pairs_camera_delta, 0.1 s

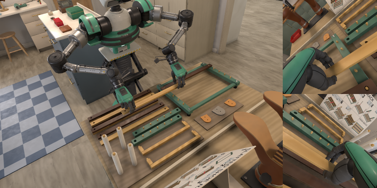R -62 80 1064, 12 76 64, 52 51 -69, 23, tips 14 27 124, 24 64 126, 6 65 125, -10 42 56, -22 41 51. L 224 -57 1178, 11 76 64, -52 -51 69, 23, tips 15 -28 124, 24 -66 125, 7 -66 125, -10 -42 56, -22 -42 51. Base. Camera 839, -11 -76 -65

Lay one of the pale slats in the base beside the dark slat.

R: position x=+43 y=-22 z=+21 rotation rx=-0.2 ry=-0.7 rz=+0.1 grip=-15 thumb thumb_x=+2 thumb_y=+19 thumb_z=-5 index index_x=-2 index_y=-12 index_z=-3 middle middle_x=+0 middle_y=-7 middle_z=-3 ring ring_x=+0 ring_y=+1 ring_z=+0 little little_x=+0 little_y=+0 little_z=+0 | L: position x=+42 y=-23 z=+20 rotation rx=+0.2 ry=+0.0 rz=+0.2 grip=-15 thumb thumb_x=+1 thumb_y=-16 thumb_z=-4 index index_x=-1 index_y=+8 index_z=-2 middle middle_x=+0 middle_y=+8 middle_z=-3 ring ring_x=+0 ring_y=-1 ring_z=-1 little little_x=+1 little_y=+1 little_z=+1 | base forward=+0 left=+0 turn_left=+0.0
